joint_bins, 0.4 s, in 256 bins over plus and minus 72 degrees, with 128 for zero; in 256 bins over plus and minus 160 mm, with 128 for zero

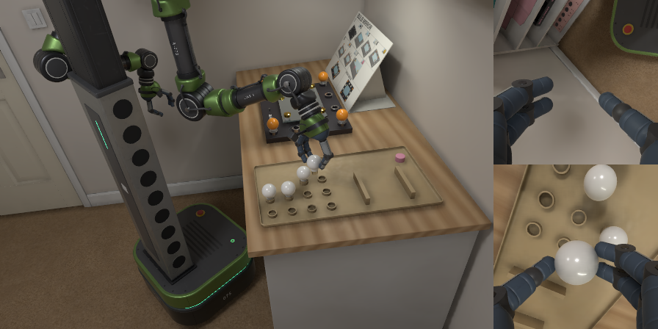R joints 66 -5 118 -18 -76 -154, 208 -598 931, -1 0 -100, 6 100 -1, 37, tips 0 -28 145, 12 27 147, -12 26 147. L joints -1 -51 132 0 -97 1, 163 219 842, 39 0 -92, -92 0 -39, 46, tips 0 32 145, 12 -31 147, -12 -30 147. Torso joints 692. Base. Camera -439 -1171 1594, 46 65 -61, 75 -65 -12

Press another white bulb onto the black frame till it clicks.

96 127 129 123 125 136 45 128 128 128 128 128 128 128 128 128 128 128 128 128 128 128 92 128 128 128 128 128 128 128 128 128 128 128 128 128
